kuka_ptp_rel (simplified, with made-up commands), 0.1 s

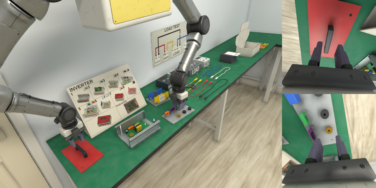R joints -6 48 -95 102 -12 -55 20, -41 -249 83, 0 0 -100, -99 16 0, 34. L joints 24 50 -103 99 19 -47 -91, 164 285 81, -1 0 -100, 7 -100 0, 34. Torso joints 682. Base. Camera -550 444 694, 66 -55 -52, -68 -72 -10

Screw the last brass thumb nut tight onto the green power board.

R: PTP_REL {A1 -0.09, A2 -0.40, A3 0.14, A4 -1.02, A5 -0.04, A6 0.61, A7 0.06}
L: PTP_REL {A1 -0.02, A2 -0.05, A3 0.00, A4 -0.02, A5 -0.01, A6 -0.01, A7 0.02}
